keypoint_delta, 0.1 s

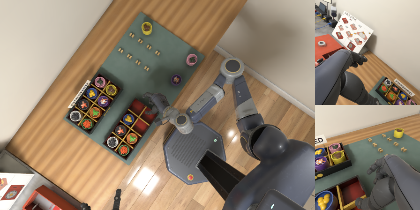R -44 964 51, -62 78 -11, -18 -1 98, 40, tips 15 9 125, 15 84 125, 6 44 73, -10 41 62, -22 40 56. L -168 648 -267, -29 60 75, 92 -4 39, 96, tips 15 12 123, 21 -106 124, 4 -106 125, -13 -107 122, -28 -104 102. Camera 1060, 1 100 5, 100 -1 0

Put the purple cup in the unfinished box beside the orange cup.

R538500533502500494501501502t500500500i500500500m500500500r500500502l501499502 L500500500500500500500500499
